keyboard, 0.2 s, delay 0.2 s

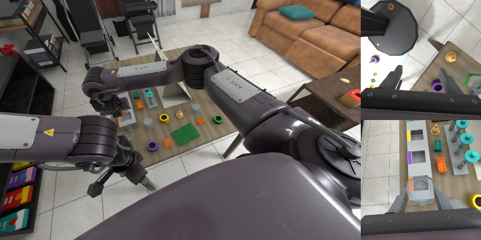R -287 504 407, -21 83 52, 92 0 38, 53. L -155 503 116, 0 100 0, -78 0 62, 78. Base. Head -28 55. Camera 652, 0 82 57, 100 0 0

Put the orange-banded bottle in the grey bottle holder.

R> d1 x5 L> d1
